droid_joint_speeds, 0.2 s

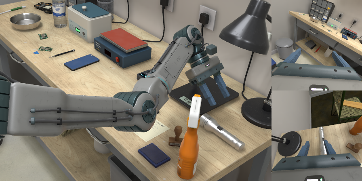R joints 51 37 46 -21 -110 -74, 559 -756 119, -46 -50 -73, -62 77 -14, 51. L joints 12 15 95 52 -43 -22, 698 252 42, 84 -43 -32, -36 -90 25, 110. Torso joints 708. Camera -404 -493 760, 84 0 -55, 2 -100 3

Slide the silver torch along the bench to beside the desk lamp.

done
